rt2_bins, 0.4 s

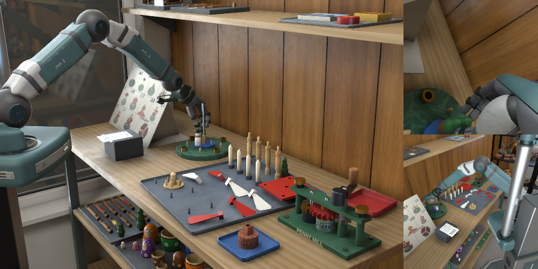R 479 563 90, 27 -1 -96, 34 94 8, 21, tips 15 29 125, 24 65 126, 6 65 125. Base. Camera 822 -1175 637, -19 93 -31, 98 19 -3

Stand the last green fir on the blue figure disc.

0 122 128 156 128 128 128 199 128 128 128 128 128 128 128 128 128 128 128 128
